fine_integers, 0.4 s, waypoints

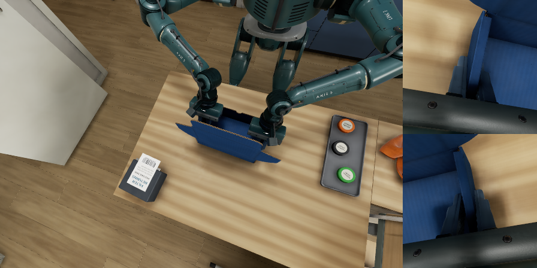R 577 -146 897, 46 -1 -89, -6 -100 -1, 16. L 592 70 885, 46 -2 -89, -6 -100 -1, 10. Base. Camera 795 -3 1583, -27 -20 -94, -32 94 -11
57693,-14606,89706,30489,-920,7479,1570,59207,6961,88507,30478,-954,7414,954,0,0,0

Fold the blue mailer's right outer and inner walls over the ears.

57768,-14799,87129,30332,-738,7329,908,59169,6557,88054,30358,-964,7571,897,0,30,11
